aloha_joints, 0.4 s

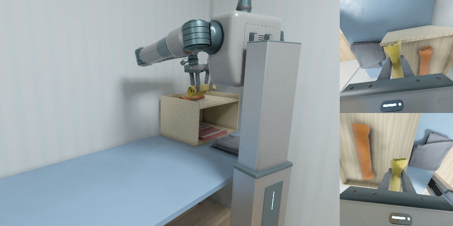R joints 81 52 -82 109 93 -86 -47, 567 -259 377, -4 17 -98, -98 -22 0, 32. L joints 80 7 -81 100 78 -87 14, 536 -127 377, 5 -20 -98, 97 22 0, 30. Torso joints 944. Base. Camera -717 841 563, 83 -51 -22, -52 -85 1
[1.388, 0.127, -1.422, 1.750, 1.353, -1.519, 0.250, 0.24, 1.417, 0.915, -1.425, 1.896, 1.615, -1.506, -0.823, 0.25, 0.944, 0.000, 0.000, 0.000]

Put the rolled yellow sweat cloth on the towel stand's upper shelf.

[1.388, 0.127, -1.422, 1.751, 1.353, -1.519, 0.249, 0.24, 1.417, 0.915, -1.425, 1.895, 1.615, -1.506, -0.823, 0.25, 0.944, 0.004, -0.019, -0.001]
